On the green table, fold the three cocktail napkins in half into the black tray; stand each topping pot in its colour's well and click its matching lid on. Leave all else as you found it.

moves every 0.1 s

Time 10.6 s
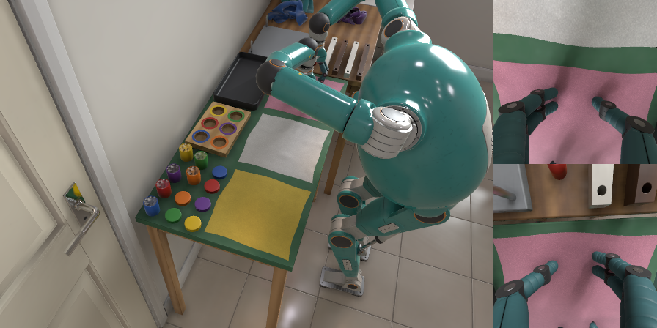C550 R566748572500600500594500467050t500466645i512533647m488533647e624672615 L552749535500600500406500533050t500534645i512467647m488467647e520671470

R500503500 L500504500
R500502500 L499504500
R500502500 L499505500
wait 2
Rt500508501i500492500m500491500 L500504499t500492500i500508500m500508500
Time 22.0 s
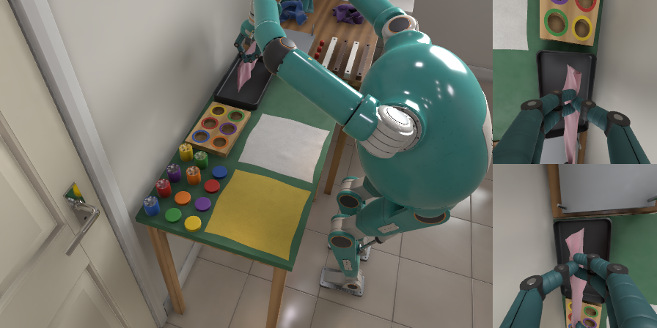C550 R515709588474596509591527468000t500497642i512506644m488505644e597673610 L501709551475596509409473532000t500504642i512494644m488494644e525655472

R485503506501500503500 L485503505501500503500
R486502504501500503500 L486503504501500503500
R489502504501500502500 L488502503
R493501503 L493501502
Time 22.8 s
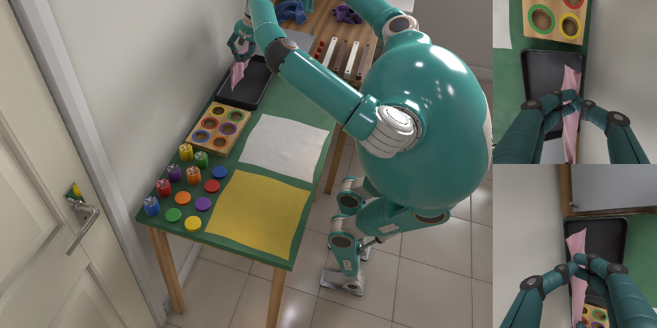C550 R509709590471595510590531469000t500497642i512506644m488505644e593674609 L495709553471595510410469531000t500504642i512494645m488494644e526657474

hold
hold
hold
hold
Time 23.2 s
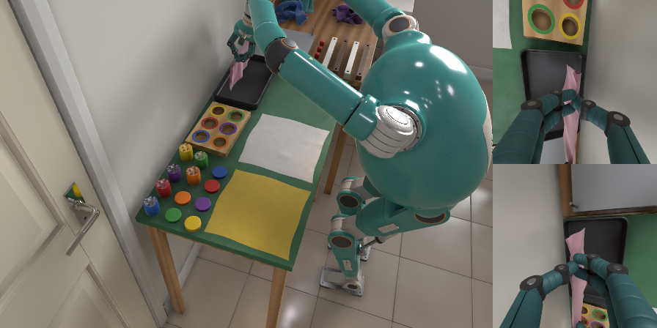C550 R509709590471595510590531469000t500497642i512506644m488505644e593674609 L495709553471595510410469531000t500504642i512494645m488494644e526657474

hold
hold
hold
hold
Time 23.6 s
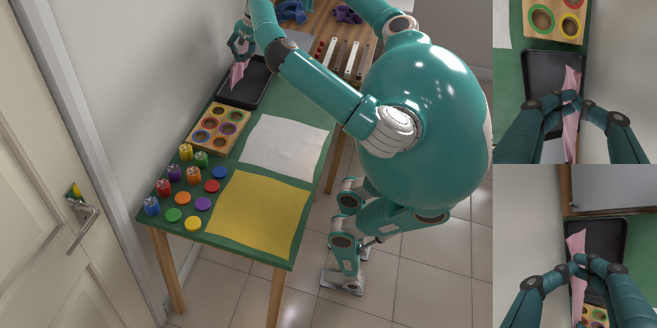C550 R509709590471595510590531469000t500497642i512506644m488505644e593674609 L495709553471595510410469531000t500504642i512494645m488494644e526657474

hold
hold
hold
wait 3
R497501501501500501500 L497501500500500501500
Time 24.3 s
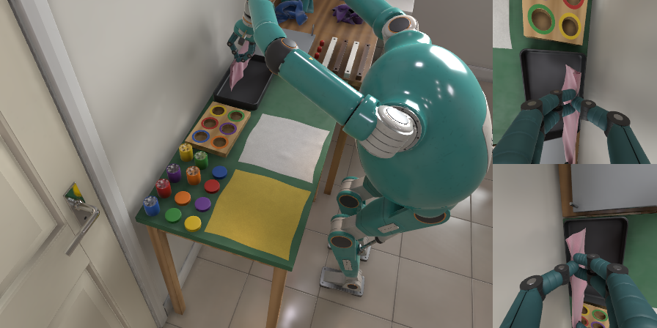C550 R509709590471595510590531469000t500497642i512506644m488505644e593674609 L495709553471595510410469531000t500504642i512494645m488494644e526657474

R494502502501500502500e501497500 L494503501501500502500
R493503502500500502500e501498500 L492504502501500502500
R493503503501500502500e500502500 L492503502501500502500
R492506503501500503500i500480489 L492505502501500503500
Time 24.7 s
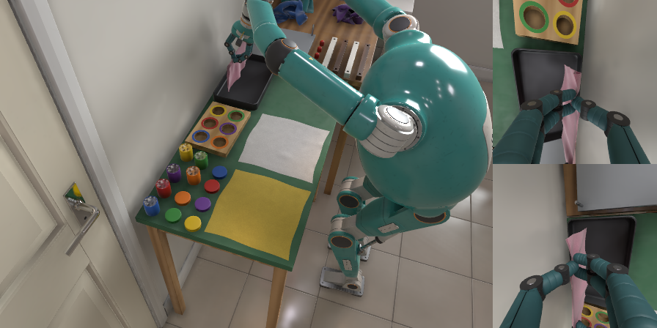C550 R506711591468594511589534469000t500497641i512506644m488505644e593674609 L492711554468594511411467531000t500504642i512494645m488494644e526658475

R491506503501500503500 L491506502501500504500
R491506503501500503500 L490506502501500504500
R491507503501500504500 L491507502501500503500
R491508503501500504500 L491509503501500503500
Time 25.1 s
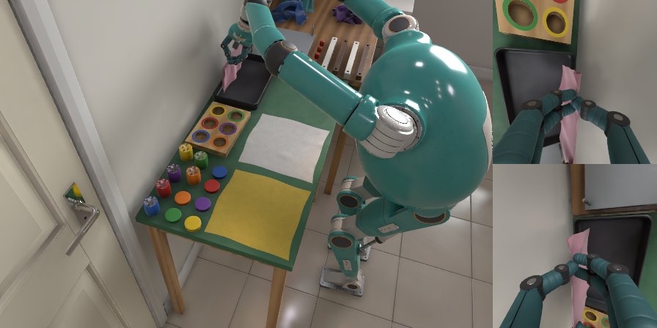C550 R502713592463592512587539470000t500497641i512506644m488505644e592676609 L488713555464592512413461531000t500504642i512494645m488494644e526660475

R492509503 L491510503501500503500
R492512503501500502500 L492512502501500502500
R493513502 L493513502
R499513501 L498513500
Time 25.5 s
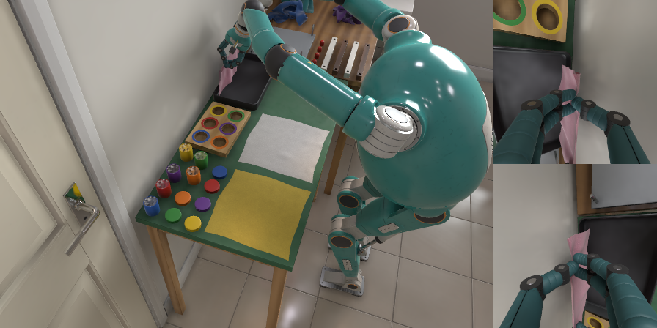C550 R498718593461591514586542471000t500497641i512506644m488505644e591679608 L485718557461591514414459530000t500504642i512494645m488494644e526663476

R505513499 L504512499
R509512497 L508512497
R510511497 L510511496
R511511497499500498500 L512511496500500499500
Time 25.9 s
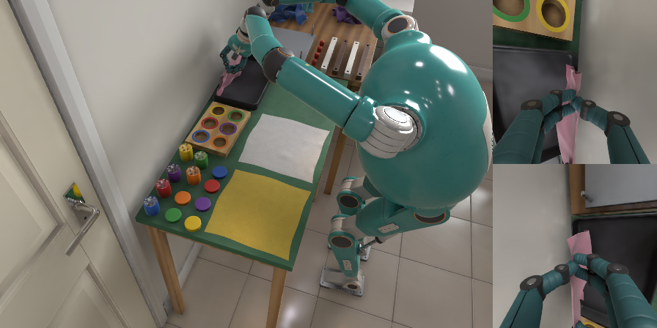C550 R501724592460591514586542471000t500497641i512506644m488505644e594681609 L487723556461591514414458530000t500504642i512494645m488494644e524665474

R512510496499500497500 L512511496499500497500
R512510496499500497500 L511510495499500496500
R512511496499500497500 L512510496499500496500
R511511496498501496500 L511511496498500496500
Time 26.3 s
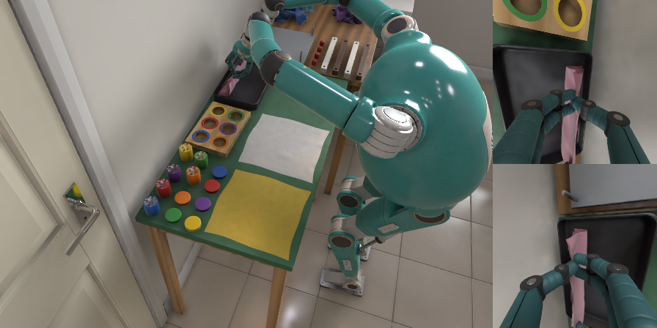C550 R506728590464593512588538470000t500497641i512506644m488505644e596682610 L493728554465593513412463531000t500504642i512494645m488494644e523666473

R511511497498500495500 L511511496498500496500
R511511497498500495500 L511511496499500496500
R510510497499500496500 L510511496499500496500
R509510497499500496500 L509510497498500495500
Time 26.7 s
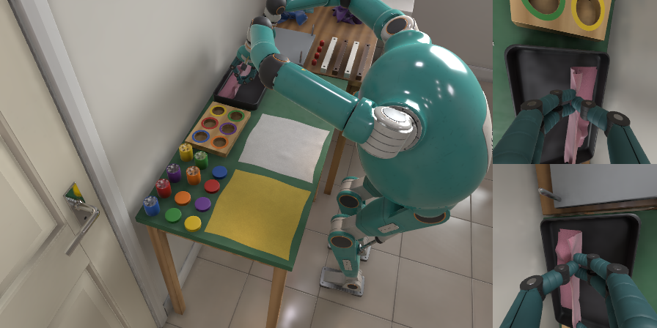C550 R511733589471595510590531469000t500497641i512506644m488505644e597683611 L497733552471595510410469531000t500504642i512494645m488494644e522668472

R509511497498500495500 L509510497498500495500
R509511497498500495500 L509511497498500495500
R509510497498500495500 L509510497498500495500
R508510497498500495500 L508509497498500495500
